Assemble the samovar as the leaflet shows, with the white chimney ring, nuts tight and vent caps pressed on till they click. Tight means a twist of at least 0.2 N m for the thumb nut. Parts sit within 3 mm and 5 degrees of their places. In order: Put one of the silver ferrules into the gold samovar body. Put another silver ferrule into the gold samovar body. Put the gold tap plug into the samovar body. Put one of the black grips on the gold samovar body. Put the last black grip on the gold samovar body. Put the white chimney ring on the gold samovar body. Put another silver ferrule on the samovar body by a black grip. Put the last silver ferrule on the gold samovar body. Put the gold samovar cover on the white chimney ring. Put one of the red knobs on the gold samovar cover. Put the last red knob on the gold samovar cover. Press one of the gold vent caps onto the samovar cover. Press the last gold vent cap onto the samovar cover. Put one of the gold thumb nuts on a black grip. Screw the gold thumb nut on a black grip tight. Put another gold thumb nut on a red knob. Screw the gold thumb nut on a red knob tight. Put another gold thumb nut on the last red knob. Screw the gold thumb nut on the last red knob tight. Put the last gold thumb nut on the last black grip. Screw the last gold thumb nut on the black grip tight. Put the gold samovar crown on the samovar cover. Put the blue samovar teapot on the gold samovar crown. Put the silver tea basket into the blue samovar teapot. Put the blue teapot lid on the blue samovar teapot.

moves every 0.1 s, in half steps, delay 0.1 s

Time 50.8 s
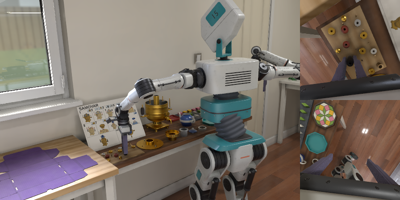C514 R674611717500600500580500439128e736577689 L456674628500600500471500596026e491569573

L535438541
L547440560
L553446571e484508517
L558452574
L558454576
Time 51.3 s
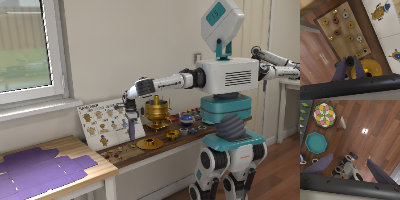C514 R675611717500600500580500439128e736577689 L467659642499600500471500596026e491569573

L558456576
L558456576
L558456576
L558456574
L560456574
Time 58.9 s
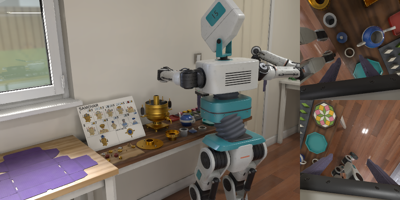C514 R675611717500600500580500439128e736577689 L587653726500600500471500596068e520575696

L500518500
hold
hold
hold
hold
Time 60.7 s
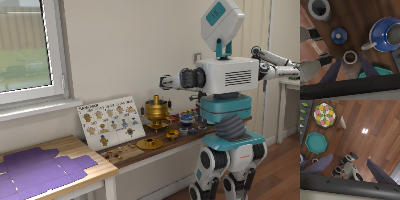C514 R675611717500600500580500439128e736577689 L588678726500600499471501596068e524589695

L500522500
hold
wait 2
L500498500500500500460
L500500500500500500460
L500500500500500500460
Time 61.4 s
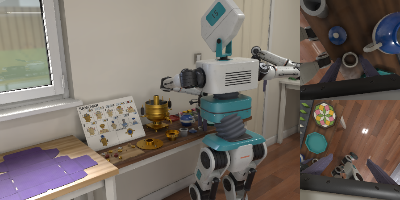C514 R675611717500600500580500439128e736577689 L588682726500600500471500596068e524590695

hold
L500500500500500500490
L500500500500500500490
L500494500500500500490
L498466500
L492432501
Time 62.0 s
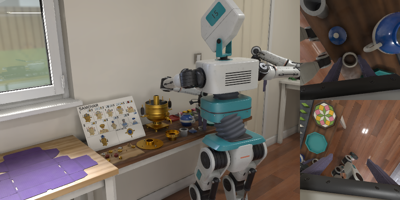C514 R675611717500600500580500439128e736577689 L588681726500600500471500596057e524590695

L478412503
L466406505
L449410510
L435418512e448448480
L425428513e450454475
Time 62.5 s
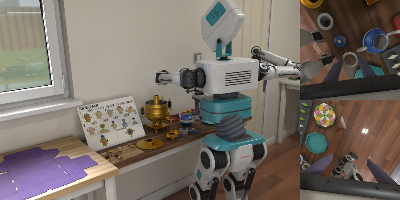C514 R675611717500600500580500439128e736577689 L579656728500600500471500596057e511575692

L420434516e447460470
L415440515
L413444515
L412444517
L412444517
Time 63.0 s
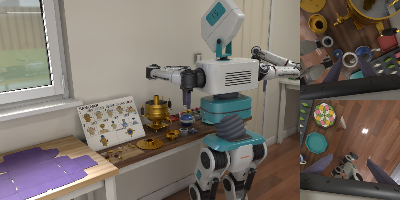C514 R675611717500600500580501439128e736577689 L555639732501600500471500596057e497566682

L412444517
L412444517
L409444516e477470471
L411444515
L410446518
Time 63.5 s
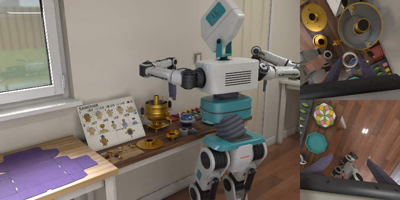C514 R675611717500600500580500439128e736577689 L531623737501600500471500596057e490559673

L410450518
L412460517
L419476514
L447504510
L479524505
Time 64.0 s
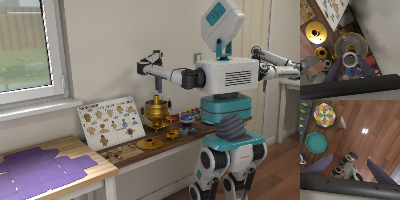C514 R675611717500600500580500439128e736577689 L509612741501600500471501596057e488557670

L496520501
hold
L502502500
hold
hold
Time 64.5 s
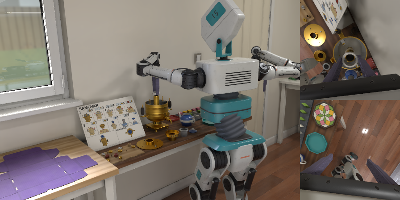C514 R675611717500600500580500439128e736577689 L506616742500600500471500596057e487559670

hold
L500508500
L500516500
L498520500e497502496
L500522500
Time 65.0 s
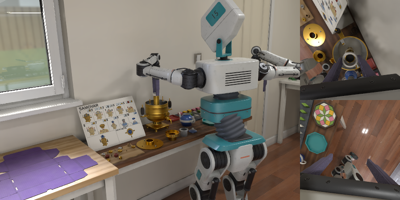C514 R675611717500600500580500439128e736577689 L506619742500600500471500596057e487560670

L500528500
L500538500
L500542500
L500542500
L500542498
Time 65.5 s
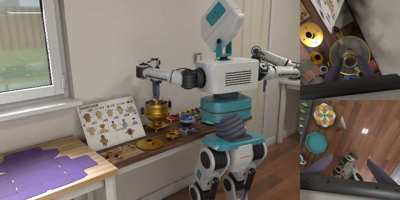C514 R675611717500600500580500439128e736577689 L506628742500600500471500596057e486563669

L500540500
L498528500
L500514500
hold
hold
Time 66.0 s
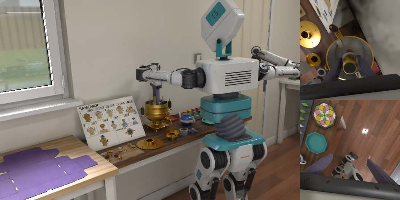C514 R675611717500600500580500439128e736577689 L506635742500600500471500596057e486567669

L500502500500500500511
hold
hold
hold
hold
hold
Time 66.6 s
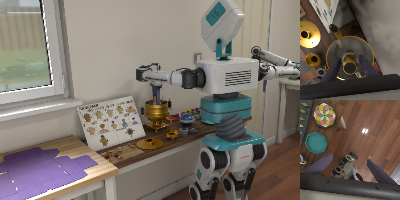C514 R675611717500600500580500439128e736577689 L506636742500600500471500596068e486567669

L500480498
L497446496500498500500e499470496
L488422486500496500500
L475414467500494500500
L462422447500494500500
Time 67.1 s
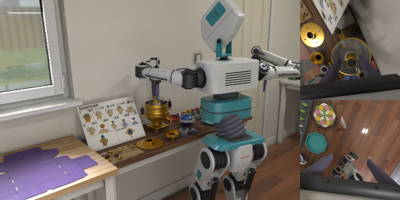C514 R675611717500600500580500439128e736577689 L504623739500600500469500595068e485562667

L449442429498494500500
L441462420
L439478416498496498500e467498414
L436492415498494498500e472500411
L436502413498494500500
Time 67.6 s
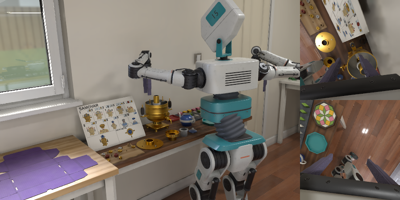C514 R675611717500600500580501439128e736577689 L487611716500600500464500593068e475559643

L436512413498494500500
L436518415
L439526416500496500500
L439532416500494500500
L439538418
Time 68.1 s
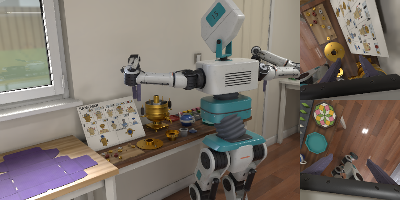C514 R675611717500600500580501439128e736577689 L470617692500600501459499591068e472565618

L441540420498496500500
L443544420498496500500
L444548422498496500500
L442550422500496502500
L444550424500494502500
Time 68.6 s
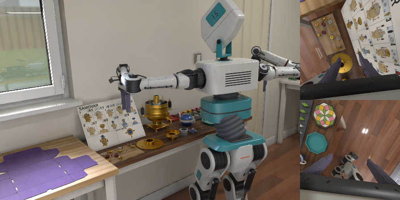C514 R675611717500600500580501439128e736577689 L455628672501600500456500590068e475570602

L444548424
L444548424498496500500
L444550422500494500500
L442550422500494500500
L444550424
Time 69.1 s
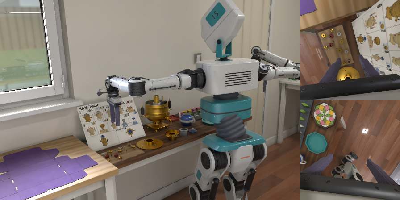C514 R675611717500600500580501439128e736577689 L439642650501600500452500588068e480571589

Re498500500 L446554425500496502500e509506482
L446558427500496502500e506508489
L450562435500496502500
L462562449498496502500
L480554475498496502500
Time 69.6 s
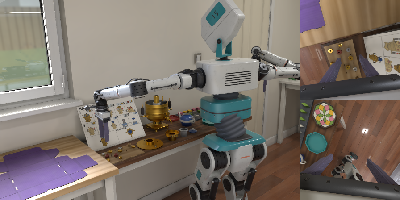C514 R675611717500600500580500439128e736577689 L425658631501600500449500586068e482572586

L493538491
hold
L500502500
hold
hold
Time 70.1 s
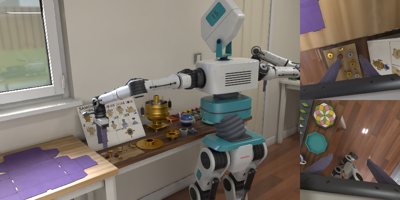C514 R675611717500600500580500439128e736577689 L423665629500600500448500585068e481572588

L500500500500500500467
hold
hold
hold
hold
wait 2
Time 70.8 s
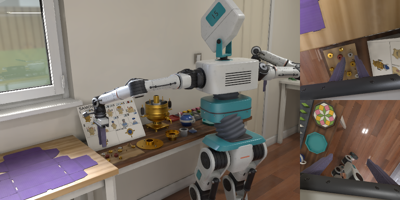C514 R675611717500600500580500439128e736577689 L423665629500600500448500585035e481572588

hold
L500512500
L500532500
L500546500
L500552500
L500548502
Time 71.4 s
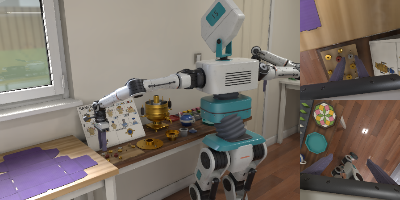C514 R675611717500600500580500439128e736577689 L423672629500600500448501585035e479572590

L500540500
L498526498
hold
L500502500
hold
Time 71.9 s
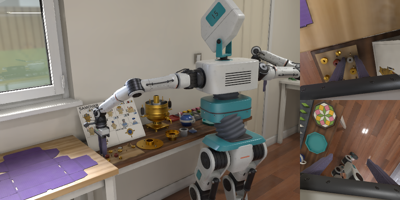C514 R675611717500600500580500439128e736577689 L423680629500600500448500585035e477573595

hold
L500500500500500500465
hold
hold
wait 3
L505484505
